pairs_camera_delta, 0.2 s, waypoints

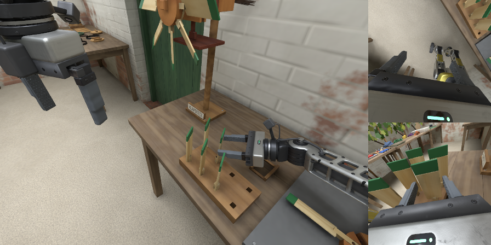R 134 76 552, -89 -3 46, 38 -59 71, 63. L -196 -24 287, 0 77 63, 94 21 -26, 110. Base. Camera 540, 0 -77 -63

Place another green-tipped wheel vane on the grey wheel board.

R: position x=+1 y=-8 z=-7 rotation rx=-0.4 ry=-0.2 rz=+0.4 grip=-23 | L: position x=+1 y=+0 z=+0
